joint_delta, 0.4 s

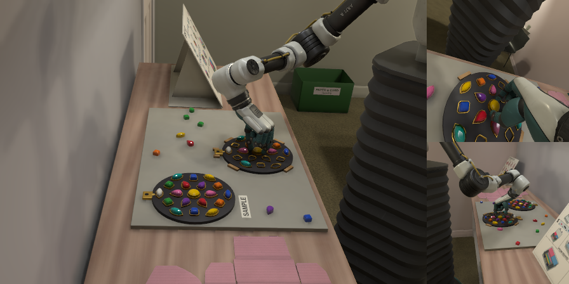R joints 1 37 92 73 -101 -100, 309 -347 836, 0 0 -100, -27 96 0, 11, tips 15 28 124, 15 66 126, 7 43 68, -10 41 61, -22 40 55. Torso joints 452. Base. Camera 1304 328 1510, -67 -57 -49, -67 74 6

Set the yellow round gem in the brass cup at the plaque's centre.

R500499499497500499503t500497500i500503500m500500500r500500500l501499501 B500500500
